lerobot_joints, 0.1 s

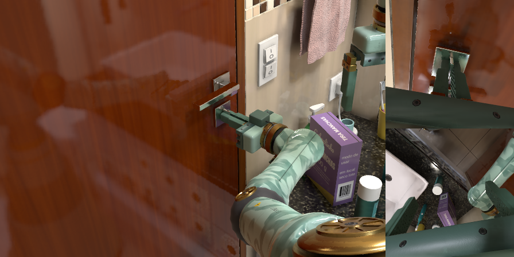R joints 121 9 -96 87 -98 109 -139, 412 13 1267, 0 0 -100, 0 100 0, 110. L joints 58 7 -67 50 113 89 -106, 706 213 1085, 82 58 0, -58 82 -1, 6. Torso joints 440. Camera -177 397 1649, 83 -9 -55, -16 -99 -7
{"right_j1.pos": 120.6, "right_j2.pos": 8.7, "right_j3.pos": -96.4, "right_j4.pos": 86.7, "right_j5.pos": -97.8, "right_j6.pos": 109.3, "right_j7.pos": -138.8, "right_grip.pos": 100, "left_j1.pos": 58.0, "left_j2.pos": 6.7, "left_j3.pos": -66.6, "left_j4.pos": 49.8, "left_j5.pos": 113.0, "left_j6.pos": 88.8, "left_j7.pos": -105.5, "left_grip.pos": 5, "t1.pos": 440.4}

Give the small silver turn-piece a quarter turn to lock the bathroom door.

{"right_j1.pos": 120.7, "right_j2.pos": 8.7, "right_j3.pos": -96.3, "right_j4.pos": 86.8, "right_j5.pos": -97.8, "right_j6.pos": 109.3, "right_j7.pos": -138.7, "right_grip.pos": 100, "left_j1.pos": 57.3, "left_j2.pos": 6.7, "left_j3.pos": -65.1, "left_j4.pos": 50.2, "left_j5.pos": 111.9, "left_j6.pos": 88.5, "left_j7.pos": -96.5, "left_grip.pos": 0, "t1.pos": 440.4}
